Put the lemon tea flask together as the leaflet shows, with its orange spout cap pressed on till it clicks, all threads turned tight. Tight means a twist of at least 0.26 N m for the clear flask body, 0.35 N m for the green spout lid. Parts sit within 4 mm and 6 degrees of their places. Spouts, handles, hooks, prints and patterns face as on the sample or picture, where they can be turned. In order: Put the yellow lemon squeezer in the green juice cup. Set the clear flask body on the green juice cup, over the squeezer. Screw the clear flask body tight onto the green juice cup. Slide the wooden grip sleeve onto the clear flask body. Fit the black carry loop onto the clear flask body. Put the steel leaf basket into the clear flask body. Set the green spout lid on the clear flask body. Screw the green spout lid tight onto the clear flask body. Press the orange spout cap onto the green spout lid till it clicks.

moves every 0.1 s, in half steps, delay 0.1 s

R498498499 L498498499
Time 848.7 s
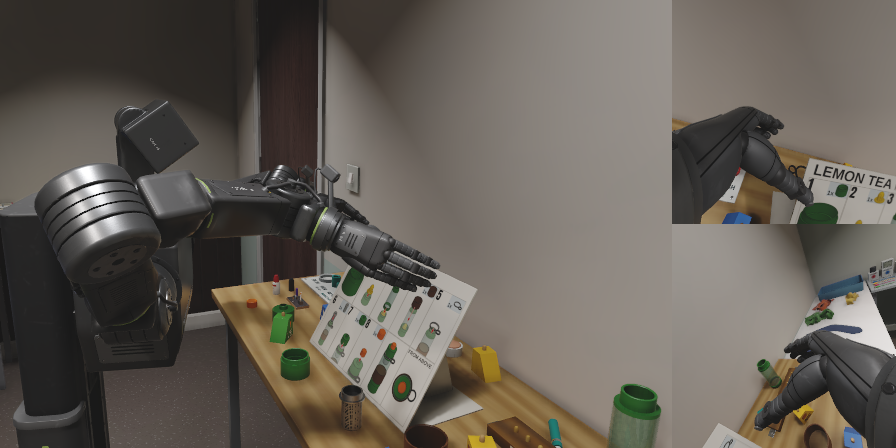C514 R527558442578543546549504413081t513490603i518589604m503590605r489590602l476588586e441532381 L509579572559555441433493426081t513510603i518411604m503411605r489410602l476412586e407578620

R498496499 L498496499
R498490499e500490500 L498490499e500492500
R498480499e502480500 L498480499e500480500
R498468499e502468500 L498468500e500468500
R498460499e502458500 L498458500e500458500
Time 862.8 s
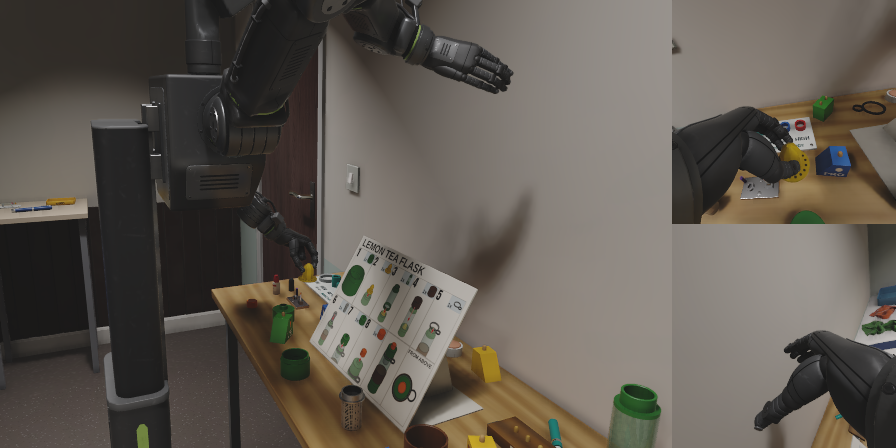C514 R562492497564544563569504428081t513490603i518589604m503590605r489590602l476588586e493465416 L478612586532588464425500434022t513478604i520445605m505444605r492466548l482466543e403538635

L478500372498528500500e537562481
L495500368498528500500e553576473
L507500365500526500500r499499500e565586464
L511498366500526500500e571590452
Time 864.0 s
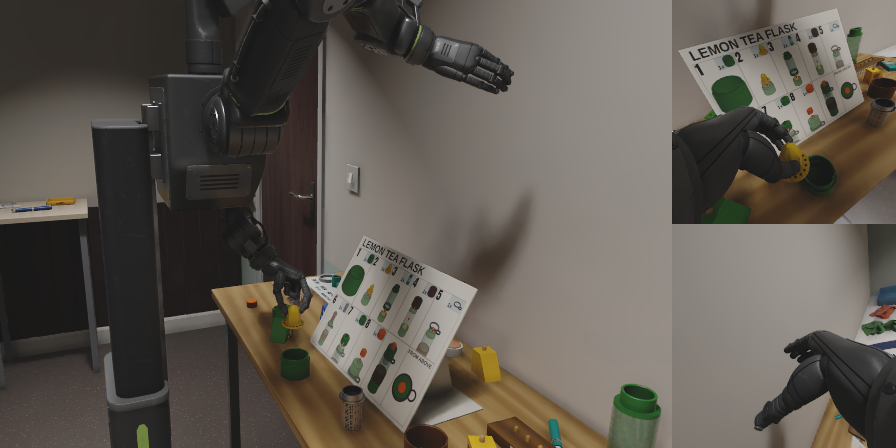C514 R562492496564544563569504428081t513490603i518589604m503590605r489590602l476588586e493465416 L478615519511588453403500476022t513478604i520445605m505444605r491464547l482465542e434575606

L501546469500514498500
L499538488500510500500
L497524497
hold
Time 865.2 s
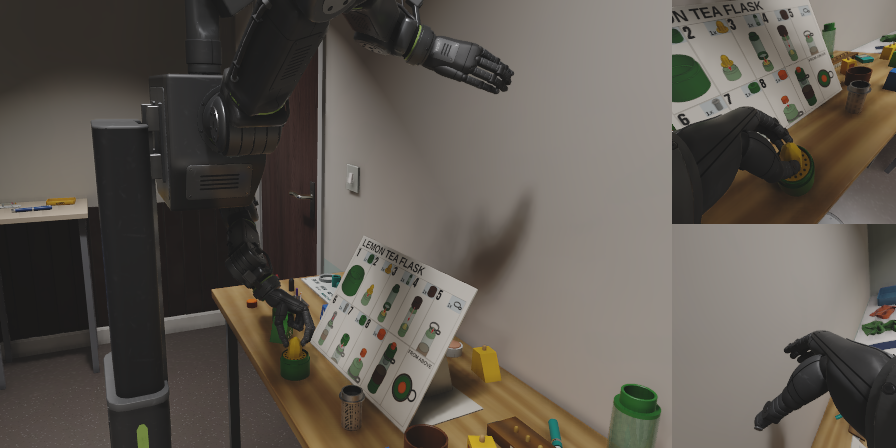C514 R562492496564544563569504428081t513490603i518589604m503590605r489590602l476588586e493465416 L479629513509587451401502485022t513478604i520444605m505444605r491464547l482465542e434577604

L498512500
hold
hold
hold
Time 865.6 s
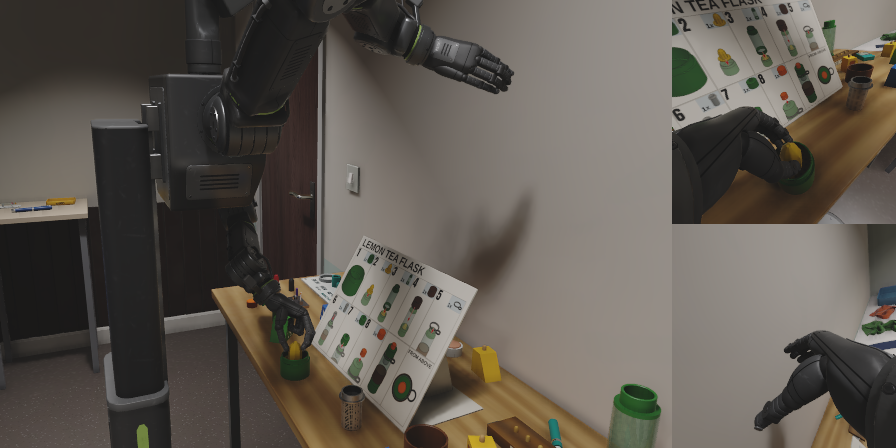C514 R562492496564543563569504428081t513490603i518589604m503590605r489590602l476588586e493465416 L479630513509586451401502485022t513478604i520445605m505444605r491464547l482465542e434578603

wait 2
Rr500499500
Ri501500500r500485501l500495502
Ri502500500m501500500r501459492l503472506
Rm502500500r502447467l506450491
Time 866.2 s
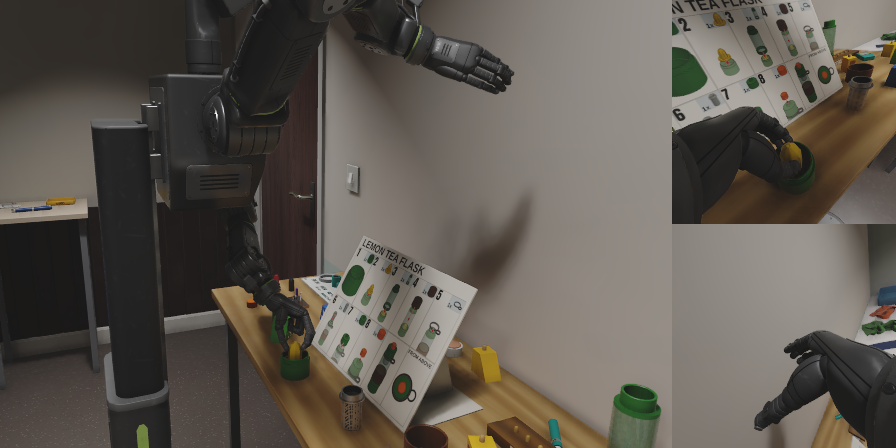C514 R562492496564544563569504428081t513490603i519589604m503590605r490573603l477580589e493465416 L479630513509587451401502485022t513478604i520445605m505444605r491464547l482465542e434578603

Rr502461457l506451467
Rr501483465l502471461
Rl501494472
Rr500499494l501501491
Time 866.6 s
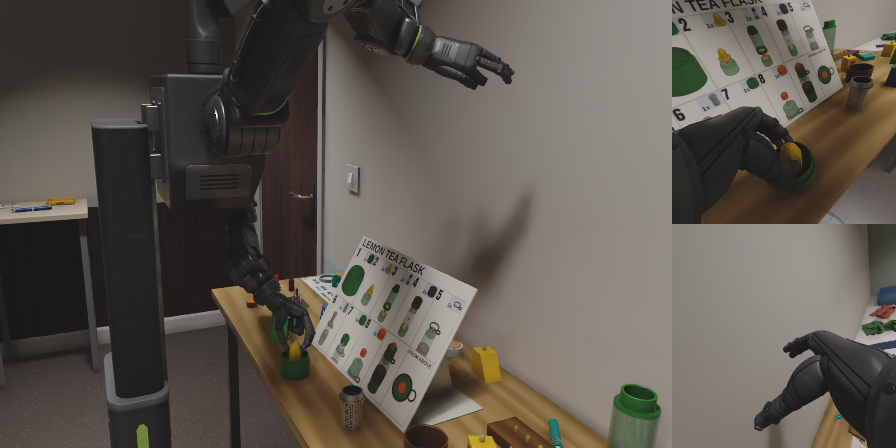C514 R562492496564544563569504428081t513489603i520589604m505590605r491534560l482532554e493465416 L479630513509587451401502485022t513478604i520445605m505444605r491464547l482465542e434578603

R498500499t500502501i500495501m500498500r500500495l500501496 Lt502486496i498507498m500506498
R507518486495492503500t500507501i500490501m500492500 L498500499500502500500t501495499i499503499m500502499
R522540470490484509500t500511501i500488501m500488500 Lt500501500i500499500m500499500
R536566452483476514500t500507501i500495500m500489500 Lt500501500m500499500
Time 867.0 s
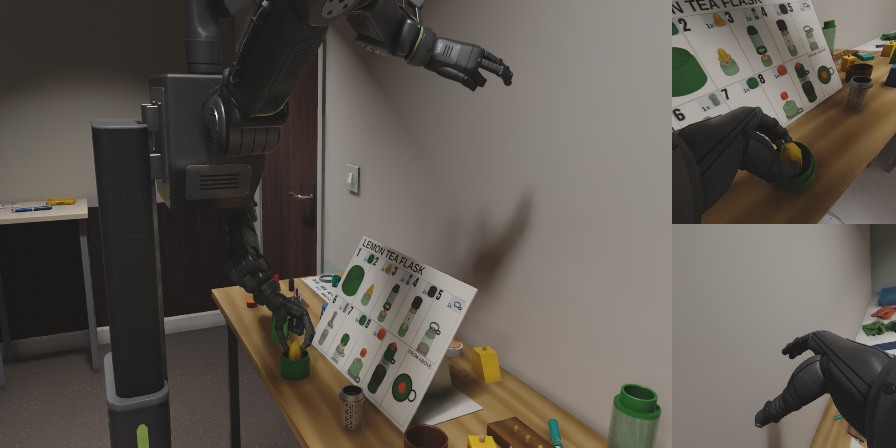C514 R563495494560547565572503431073t513496604i520579606m505583605r491533555l482533550e494469413 L479630513509586451401502485024t513480604i520444605m505443605r491464547l482465542e434577603

R547582438479470517500t500505500i500496500m500495500 Lt500501500i500498500m500498500
R552594432476466518500t500503500i500499500l501500500e505622441 L498500500500502498500t500502500i500498500m500498500
R552598434473464517500t500516500i500492500m500494499r500500499l501500499e498602455 L498498500t500502500i500497500m500497500
R553600436471462515500t500502500i500499500m500498500r501500500l501500500e490558474 L496482501500500500500m500498500e510494506
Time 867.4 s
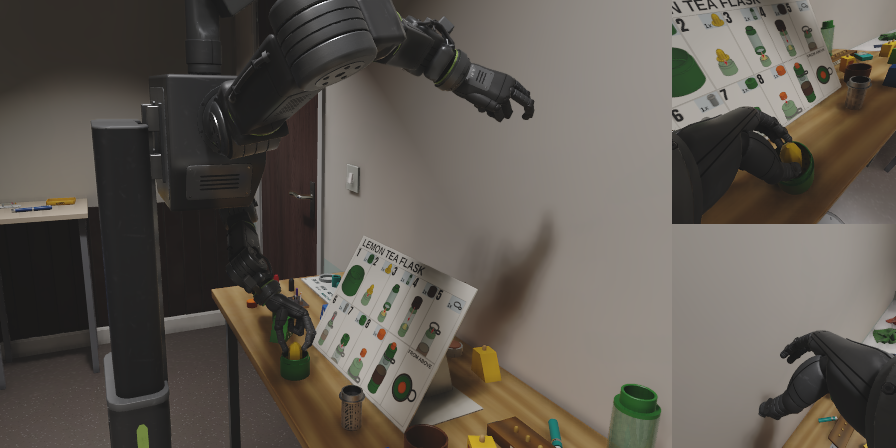C514 R572511483542561568584504445060t513503605i520575606m505576605r491533555l482533550e495490402 L479630513509586451401502486028t513482604i520441605m505441605r491464547l482465542e434577604

R553598436470464513500t500511500i500495500m500494500r500500499l500500499 L497460505r500502502l500501501e512492509
R552598434468464512500t500495500i500503500m500502501r500500501l500500501 L498446519i500499500m500499500r500502505l500502504e510482526
R552598432467466510500m500502500 L501444539500504500500r500502505e505468546
R554598432467464510500 L502454569498512500500r500500503l501501505e497444573
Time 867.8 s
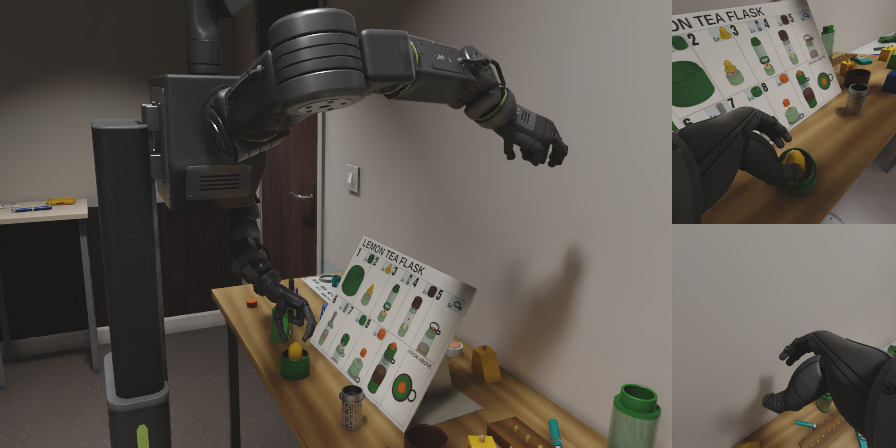C514 R581529472521575562594503465056t513506605i520574606m505575606r492533555l482533550e494493401 L479623516508587451401502486030t513482604i520440605m505439605r491467551l481467545e435574608

R554600434467464508500 L503466598500518502500r500500502e487422593
R555598436466464506500 L504476614500520502500r500500502l501500503e478406600
R553598436466464502500 L505478618500520502500e473400593
R552600432465466500500e537682518 L503480608498518500500r500500502e469404577
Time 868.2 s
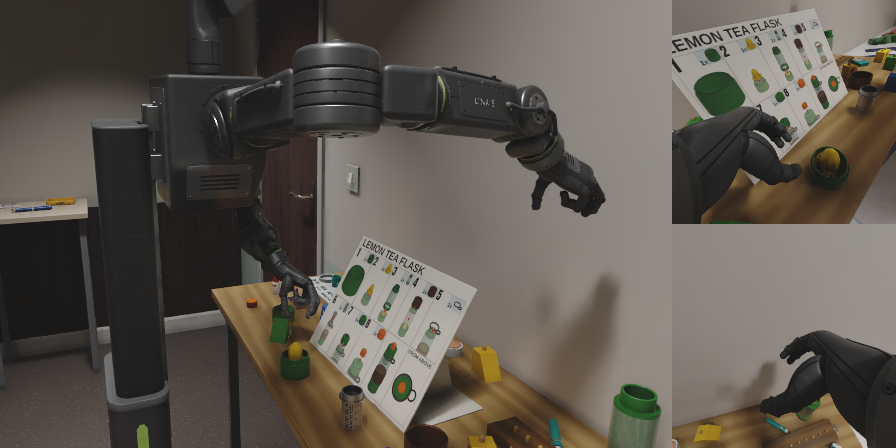C514 R591547460505587550599502486060t513504605i520575606m505576605r492533556l482533550e501506402 L480618534502587450400501497031t513483604i520439605m505439605r491467554l482467549e432560624

R549604431467466500500 L502482596498516500500l500500501e471414560
R548602435467464500500 L502486578500512500500
R549602439465462498500 L501490564500510500500r500500501
R550600441464464494500 L499492541
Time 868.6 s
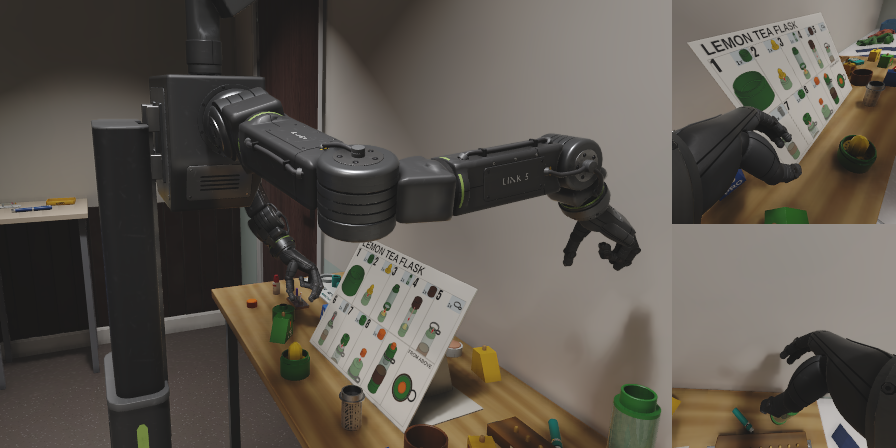C514 R600565447496594533600501508060t513503605i520575606m505576605r492533556l482533550e507531408 L481615549498587450400501506031t513483604i520439605m505439605r491466555l482467550e427546633

R550598441465464492500 L499496521
R544596444467466491500
R539592450469468491500
R530582462473472490500
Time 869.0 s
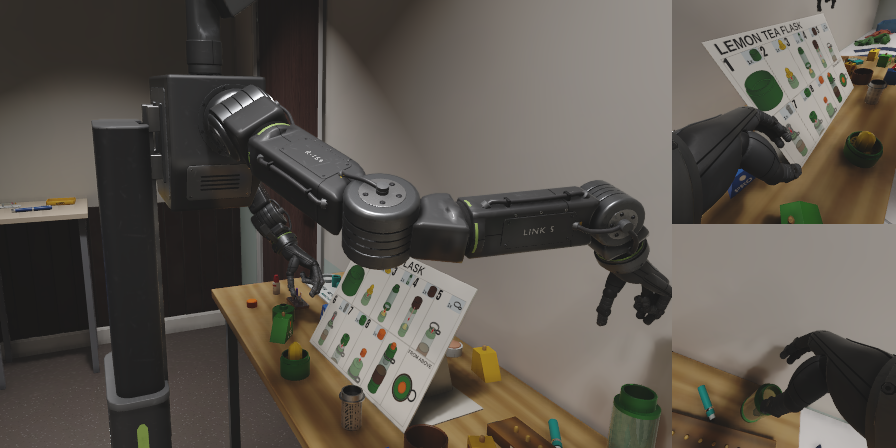C514 R609583436495599514596501528060t513503605i520575606m505576605r492533556l482533550e514540418 L481615551497586450400501507031t513483604i520439605m505439605r491467555l482467550e426544634

R520570473477476489500
R511554485482482492500
R504540493486488493500
R500524498491492496500
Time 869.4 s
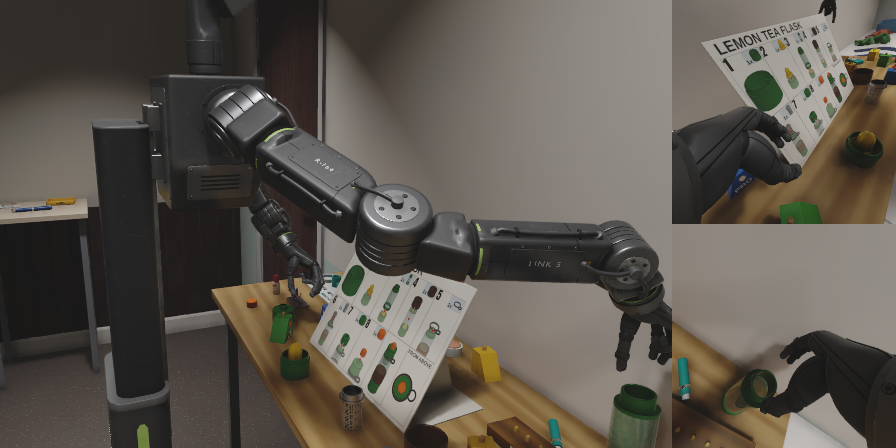C514 R612594432499600502592500540060t513503605i520575606m505576605r492533556l482533550e518544424 L481615551497587450400501507031t513483604i520439605m505439605r491467555l482467550e426544634

hold
hold
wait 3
R496494501
R494494501 L497502503
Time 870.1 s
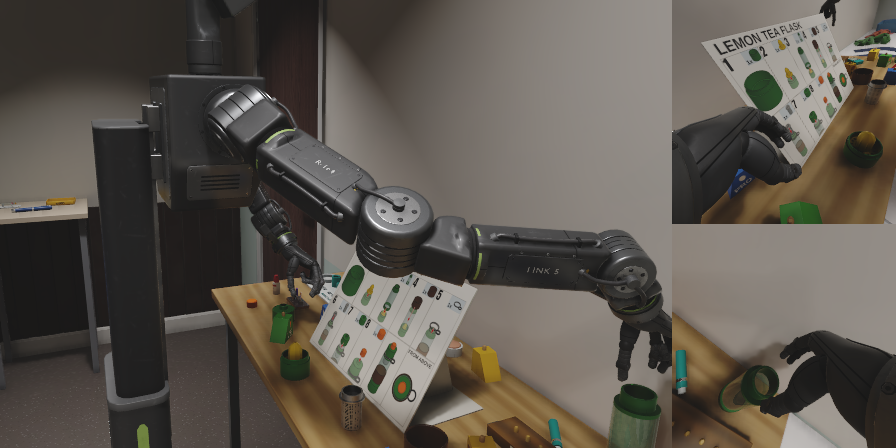C514 R612596432500600500591500542060t513503605i520575606m505576605r492533556l482533550e518544424 L481615551497587450400501507031t513483604i520439605m505439605r491467555l482467550e426544634

hold
hold
R496496501
hold
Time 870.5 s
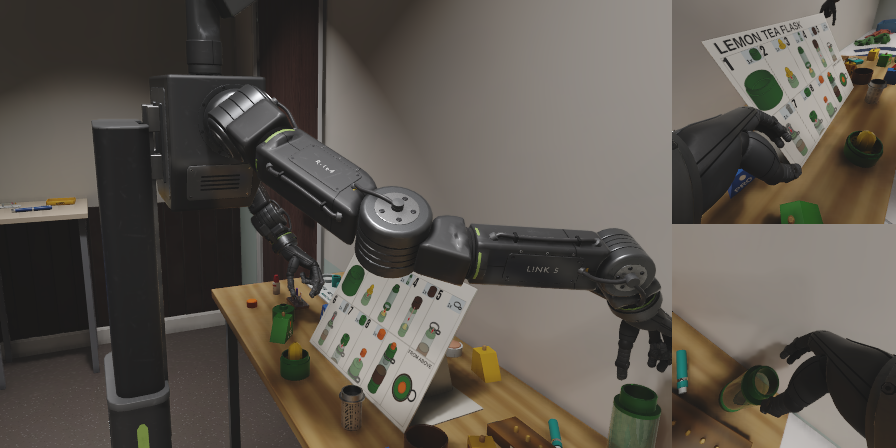C514 R612596432500600500591500542060t513503605i520575606m505576605r492533556l482533550e518544424 L481615551497587450400501507031t513483604i520439605m505439605r491467555l482467550e426544634

hold
R500516502
R503534503
R503548503500502500500
R502548501
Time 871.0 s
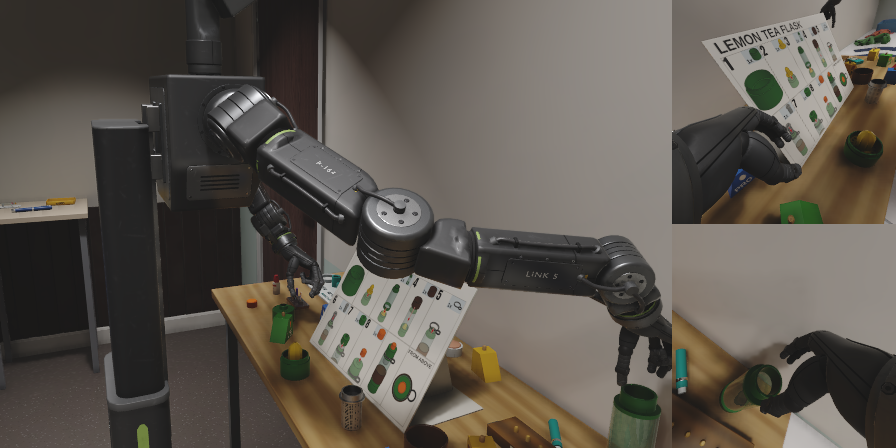C514 R612600432500600500591500542060t513503605i520575606m505576605r492533556l482533550e519546427 L481615551497587450400501507031t513483604i520439605m505439605r491467555l482467550e426544634

R500540502
R499532502
R496518501
hold
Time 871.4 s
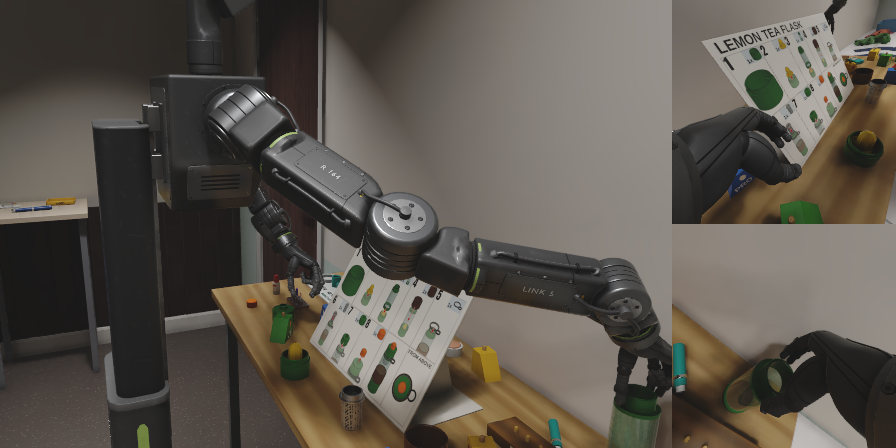C514 R613607433500600500591500541060t513503605i520575606m505576605r492533556l482533550e521547431 L481615551497587450400501507031t513483604i520439605m505439605r491467555l482467550e426545634

hold
hold
Rt500501500i500498500m500497500
Rt500503500i500496500m500495500
Rm500495500
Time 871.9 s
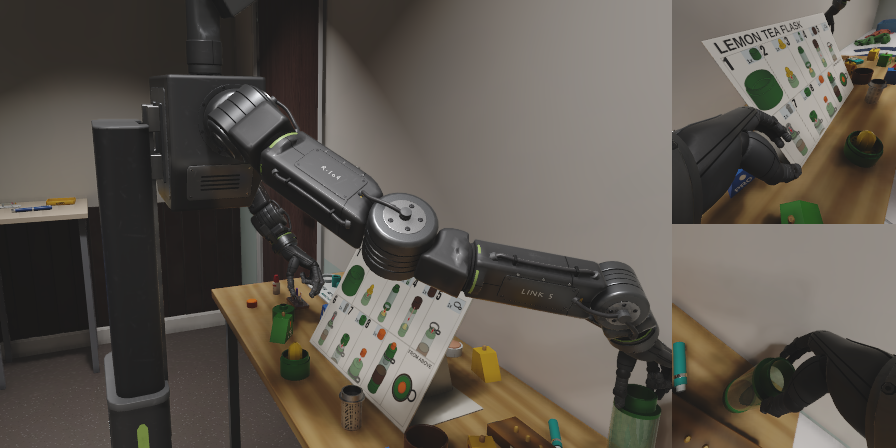C514 R613607433500600500591500541057t513504605i520574606m505574605r492533556l482533550e521548431 L481615551497587450400500507031t513483604i520439605m505439605r491467555l482467550e426545634

R498498500500502500500i500496500m500495500
Rt500503500i500496500m500495500
Ri500496500m500495500
R496496501500502500500t500503500i500496500m500495500
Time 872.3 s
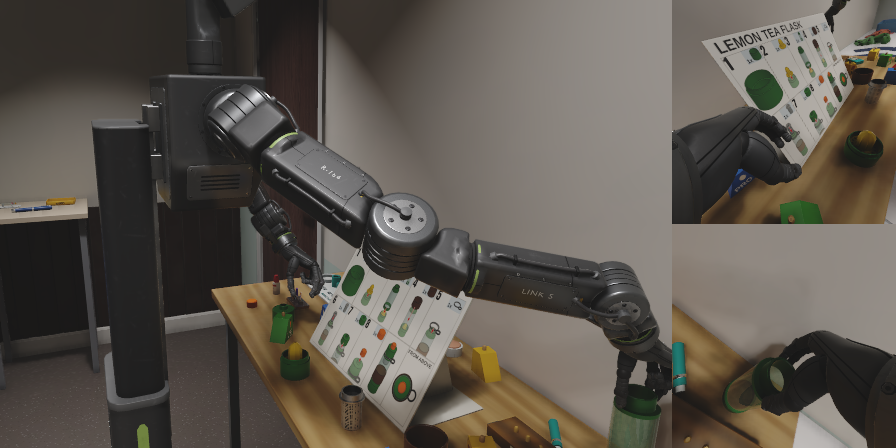C514 R613607433500600500592500540047t513508605i520568606m505567605r492533556l482533550e521547431 L481615551497587450400501507031t513483604i520439605m505439605r491467555l482467550e426545634

Rt500503500i500495500m500495500
Rt500503500i500495500m500495500
R496494501t500498500i500495500m500501500
R494478501500498500500t500502500i500498500m500499500
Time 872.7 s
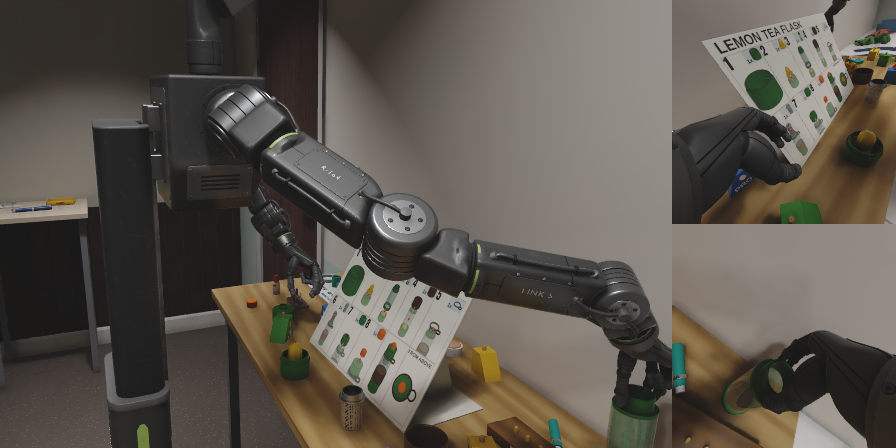C514 R613607433500600500592500539045t513507605i520564606m505565606r492533556l482533550e520548431 L481615551497587450400501507031t513483604i520439605m505439605r491467555l482467550e426545634

R493456504500496500500t500511499i500496499m500495499r500501498l500500498
R481432515500492498500t501520497i500493498m500491497r500500497
R468414528501488498500t501521497i499491498m500491497l501500498
R452404542502486500500t501521496i499489498m500489497r500500498l501501498
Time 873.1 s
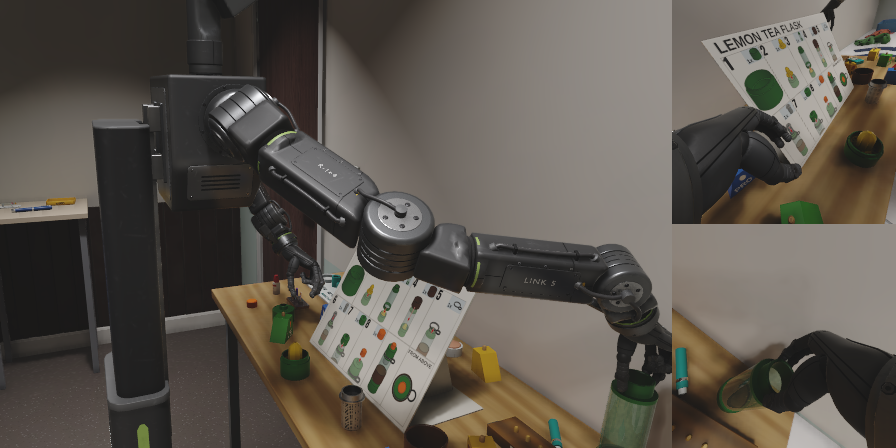C514 R611598434500600500590500543041t513510605i520564605m505564605r492534553l482533548e516546424 L481615551497586450400500507031t513483604i520439605m505439605r491467555l482467550e426545634

R444398548502484501500i499488498r500500498e462456435
R441396553500482502500r500500498l500500498
R439396554500482502500i499489498r500500498l500500498
R439396556500482502500
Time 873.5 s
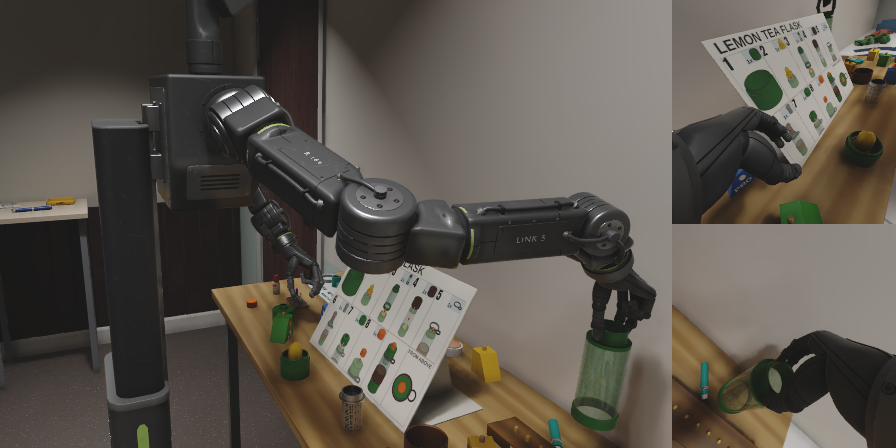C514 R600578444500600500585500553041t513509604i520563605m505563605r492534551l482533546e510537413 L481615551497586450400500507031t513483604i520439605m505439605r491467555l482467550e426544634

R439396554502482501500r500500498l500500498
R439394554502482500500
R439394554502482500500r500500498l500501498
R439394554502482501500
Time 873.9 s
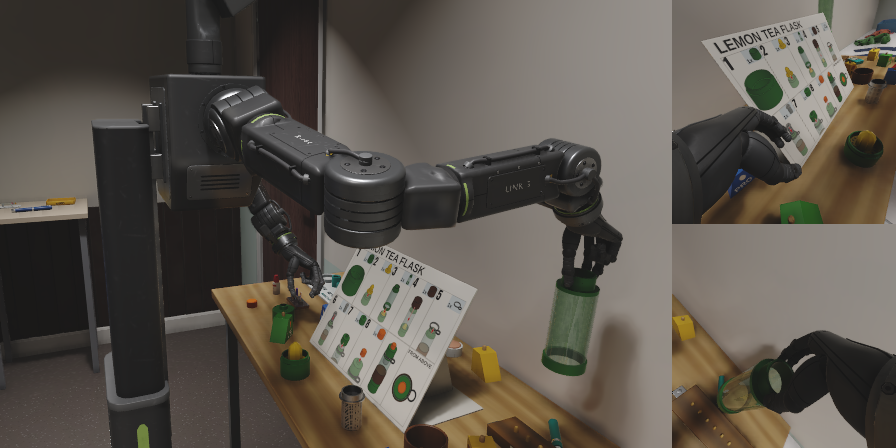C514 R592562452501600500580500560041t513509604i520563605m505563605r492534549l482534544e506527407 L481615551497586450400500507031t513483604i520439605m505439605r491467555l482467550e426544634

R441394553502482501500
R440396551500482502500t502521497r500501499l500501499
R444398550500482500500e506476501
R447408545500484500500e509474502
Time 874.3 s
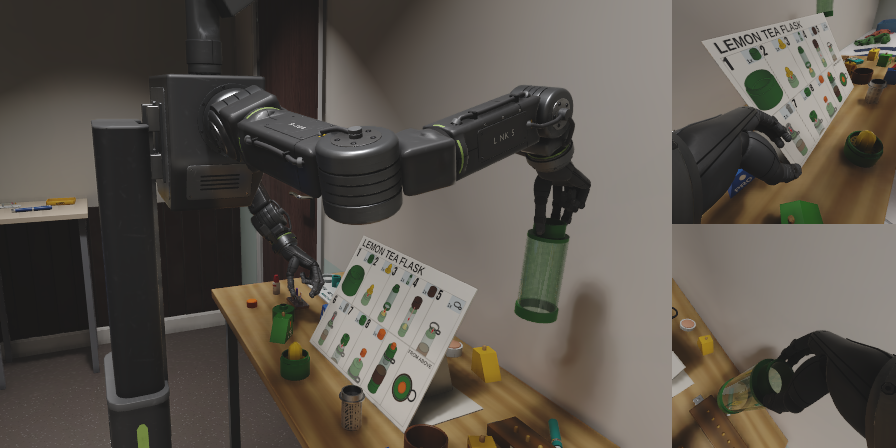C514 R582545461500600500573500568041t513509604i520563605m505563605r492534548l482535543e506521405 L481615551497586450400500507031t513483604i520439605m505439605r491467555l482467550e426544634

R454418540502486501500e512480505
R460432532502490501500r500501499e514486509
R469446526502492501500e512492507
R479468515500494500500
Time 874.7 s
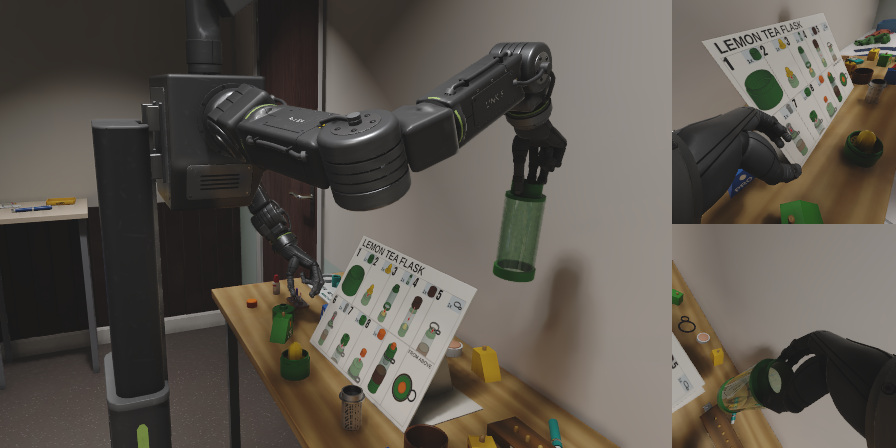C514 R575533467500600500568500573041t513509604i520563605m505563605r492535547l482535543e508518406 L481615551497587450400501507031t513483604i520439605m505439605r491467555l482467550e426544634

R489484507
hold
hold
hold
hold
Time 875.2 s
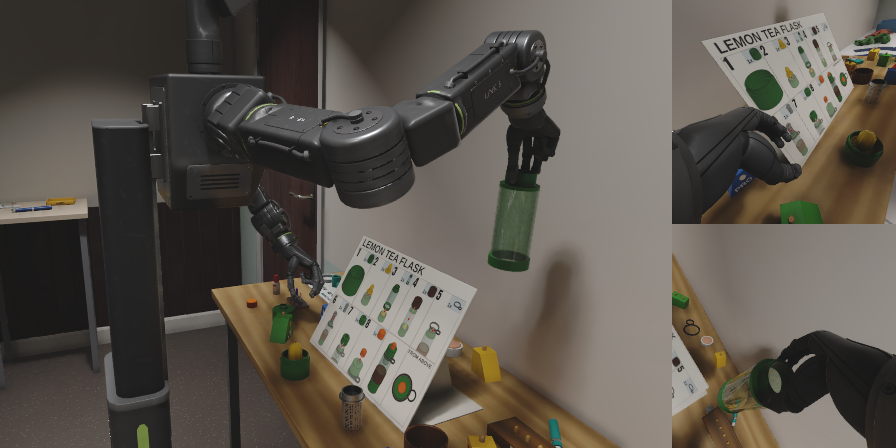C514 R574531468500600500567500574041t513509604i520563605m505563605r492535547l482535543e508517406 L481615551497587450400501507031t513483604i520439605m505439605r491467555l482467550e426544634

R496498501
hold
R496500501
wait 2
R496498501
hold
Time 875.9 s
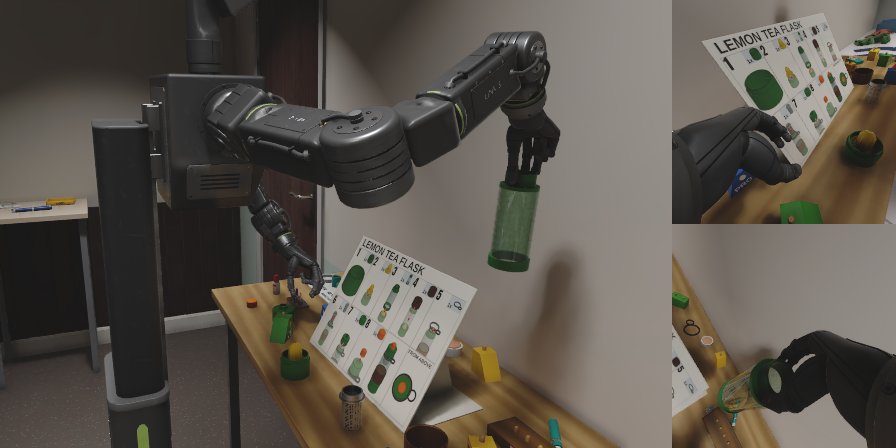C514 R574531468500600500567500574041t513509604i520563605m505563605r492535547l482535543e508517406 L481615551497587450400501507031t513483604i520439605m505439605r491467555l482467550e426544634

B499500501
B493501505
B481503514
B467505524
B455506534
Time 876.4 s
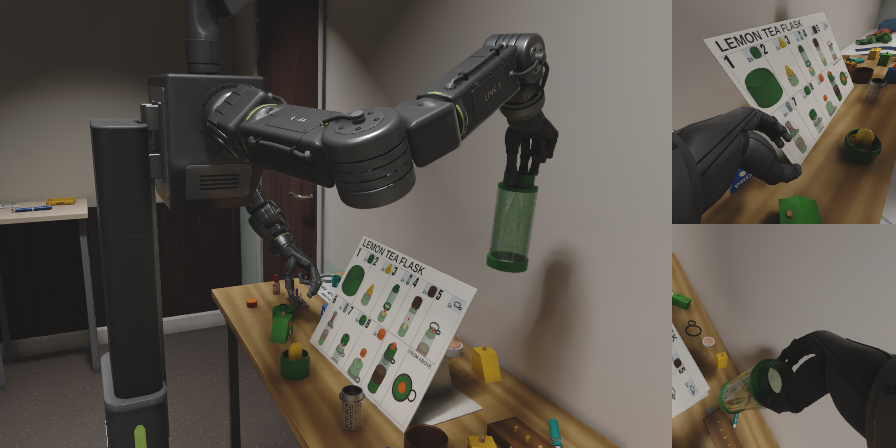C514 R572532471499600500565500576041t513509604i520563605m505563605r492535547l482535543e504517407 L476615552498586450400500504031t513483604i520439605m505439605r491467555l482467550e414544632

B446506541
B439507545
B437507547
B438507546
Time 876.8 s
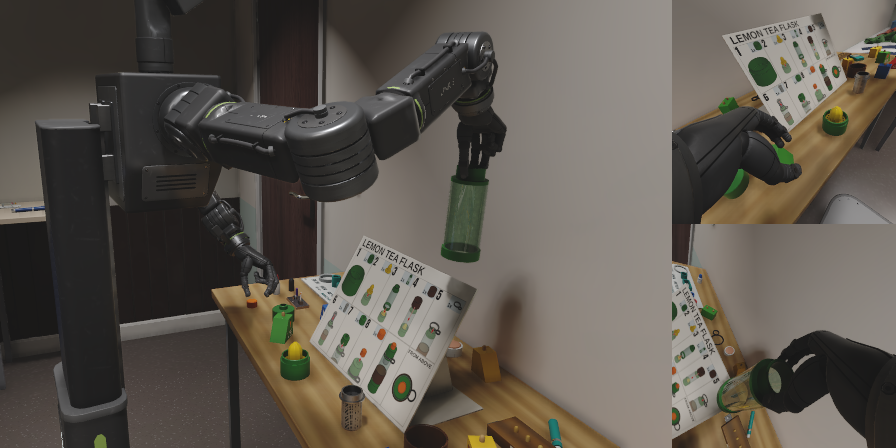C514 R550531481500600500555500583041t513509604i520563605m505563605r492535547l482535543e493517410 L446615549505586450400501492031t513483604i520439605m505439605r491467555l482467550e375544621

B442506543
B450506538
B460505530
B473504521
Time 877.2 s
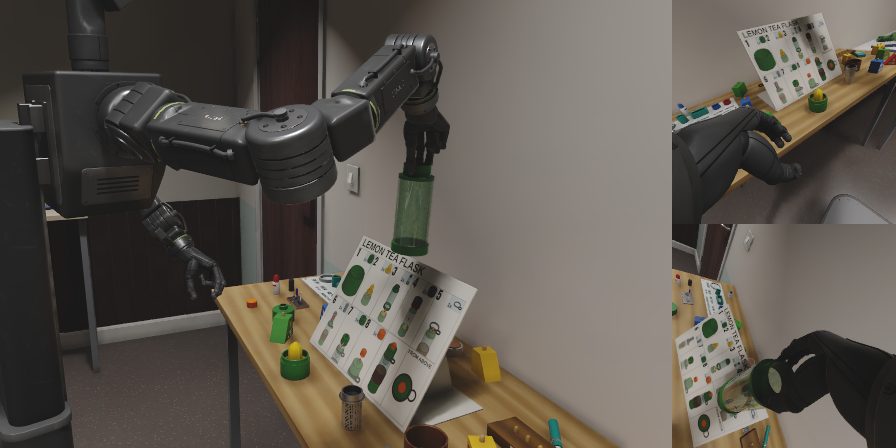C514 R531531489500600500545500589041t513509604i520563605m505563605r492535547l482535543e484518412 L419615544511586451402501480031t513483604i520439605m505439605r491467555l482467550e342544608

B486502510
hold
hold
hold
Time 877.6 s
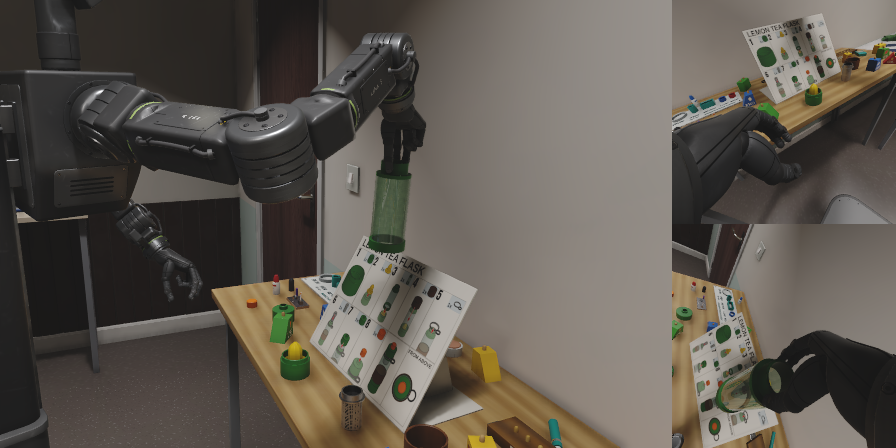C514 R527531490500600500542500591041t513509604i520563605m505563605r492535547l482535543e482518412 L414615542512586451403501477031t513483604i520439605m505439605r491467555l482467550e337544605

hold
hold
hold
hold
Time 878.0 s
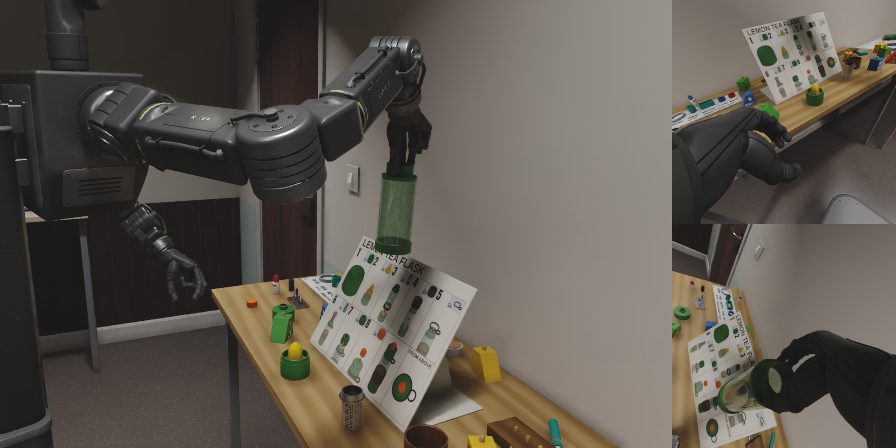C514 R527531490500600500542500591041t513509604i520563605m505563605r492535547l482535543e482517411 L414615542512587451403501477031t513483604i520439605m505439605r491467555l482467550e337544605

Rt503521496i498489498r499501500
hold
hold
hold
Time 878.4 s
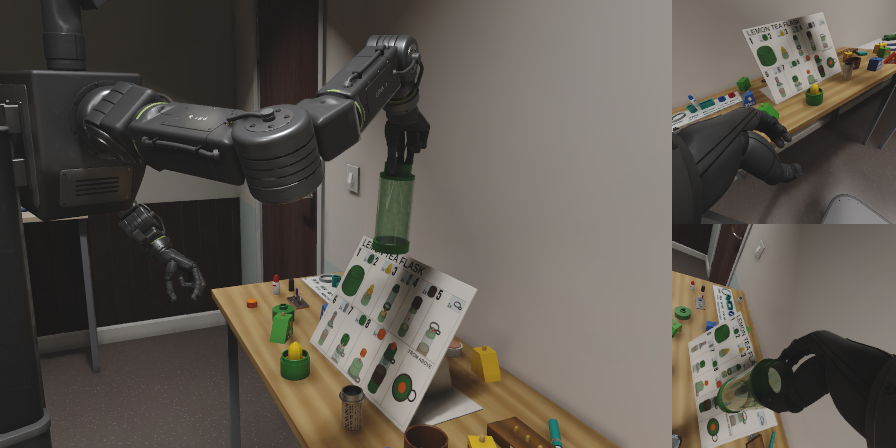C514 R527531490500600500542500591041t515509604i519564605m505563605r491536547l482535543e482518411 L414615542512586451403500477031t513483604i520439605m505439605r491467555l482467550e337544605

Rt500521497
R490500500500496500500 L503500497t500504500i500495500m500496500
R478514509500480500500e499492496 L529502491494502499500t500510500i500490500m500490500
R459528520500464500500e497494497 L558504484489502496500t500515500i500485500m500485500
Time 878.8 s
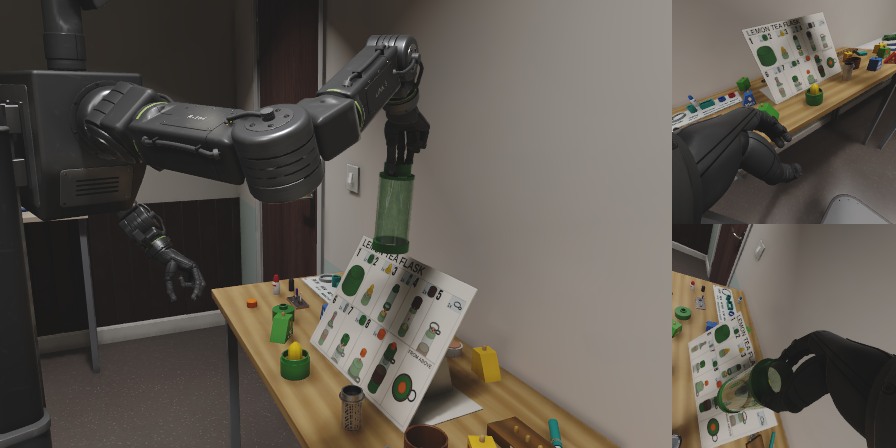C514 R526532491500600500539500592041t515509604i519563605m505563605r491536547l482535543e482517411 L415615542512586451403500477038t513486605i520435605m505435605r491467555l482467550e339545605

R443542528500446500500 L587506477485504495500t500517500i500483500m500483500
R429550531500434500500t499521496 L604508471483504496500t500515500i500485500m500485500
R424554534500428500500 L614508469481504496500i500491500m500491500
R420556535500426500500 L618508468478504495500
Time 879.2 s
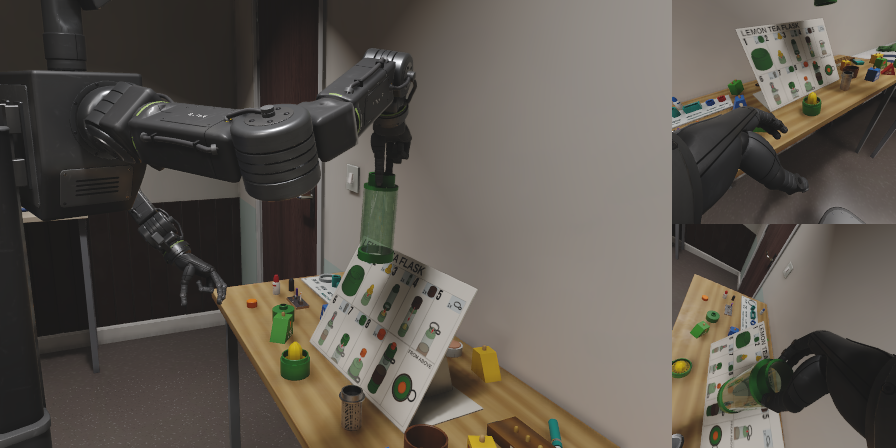C514 R517539495500600500510500600041t514509604i519563605m505563605r491536547l482535543e482518411 L430616538512581443402500480073t513503605i520417605m505418605r491467555l482467550e354550604

R418558536500426502500e517530529 L618512468478504495500
R419558538500424502500e518530531 L617516466478502495500
R419556538502424501500e521522536 L616524468478502495500
R419556538502424500500e525518545 L610534470478502495500
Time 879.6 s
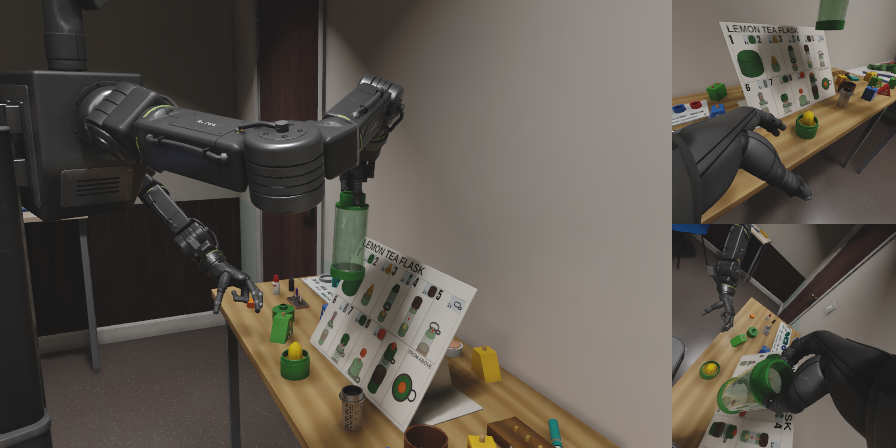C514 R504549502500600500465500594041t513509604i519563605m505563605r491536547l482535543e485523416 L451619532512572432402500482077t513506605i520416605m505416605r491467555l482467550e373554598

R419556538500426500500e526518547 L600542472478504495500
R420556537500426500500e527516555 L589546475483502496500
R420556535500426502500e529510563 L573544481485502497500
R426558534500426500500e531504569 L558540484489502496500
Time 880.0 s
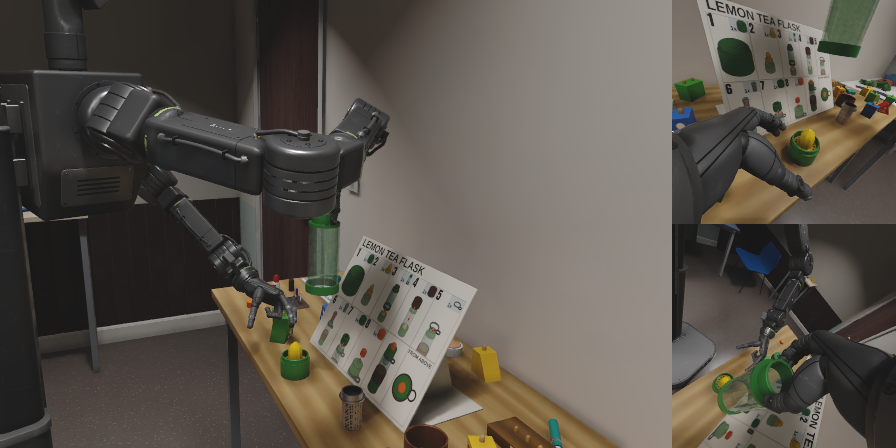C514 R490560508500600500428500569041t513509604i519563605m505563605r491536547l482535543e490525425 L469626526512563423401500485077t513506605i520416605m505416605r491467555l482467550e388559586

R433564530500426500500e529502571 L540532488491500498500
R446570525500428500500e526504574 L527522492493500497500
R461572517500432500500e521502573 L513512495
R474572510500438500500e518496568
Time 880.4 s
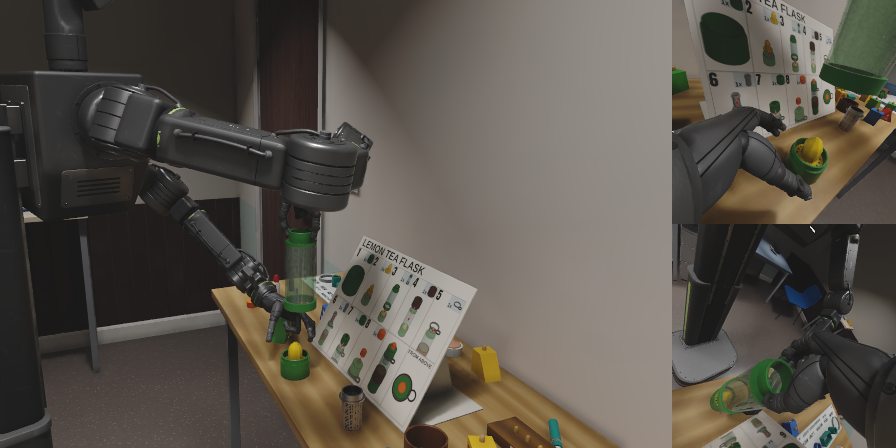C514 R480572513500600500405500531041t513509604i519563605m505563605r491536547l482535543e494526437 L477631524512558419401500486077t513506605i520416605m505416605r491467555l482467550e394562578

R484566504500446500500e515490562
R492556500500456500500e512488551
R496542499500466498500e508492543
R496528501500478498500e505496532
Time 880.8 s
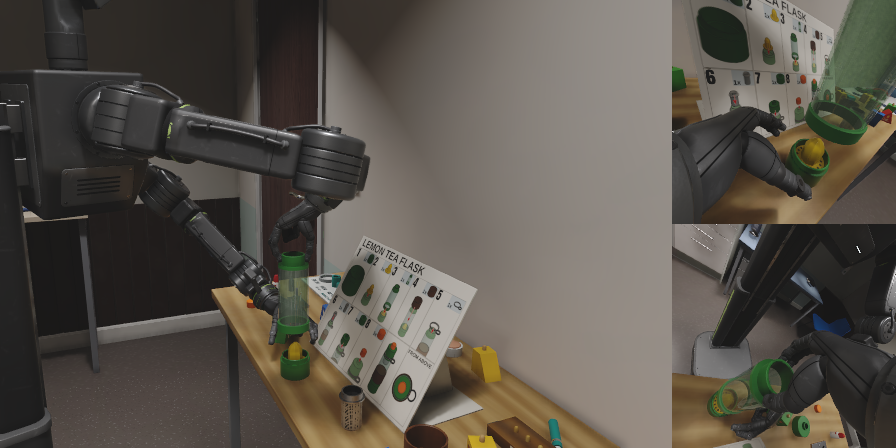C514 R478584514499600500400499497041t513509604i519563605m505563605r491536547l482535543e496524446 L477632524512558419401500485077t513506605i520416605m505416605r491467555l482467550e394562577

R496514501500488498500e503498520 L498498500
hold
hold
hold
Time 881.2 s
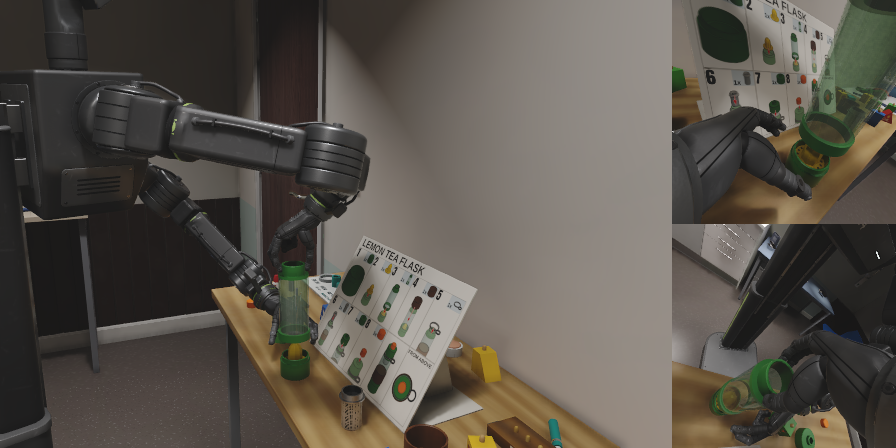C514 R478586514500600500400500492041t513509604i519563605m505563605r491536547l482535543e497524448 L477631524512558419401500485077t513506605i520416605m505416605r491467555l482467550e394562577

L500512484
L502526465
L505534452500500502500
L505534452
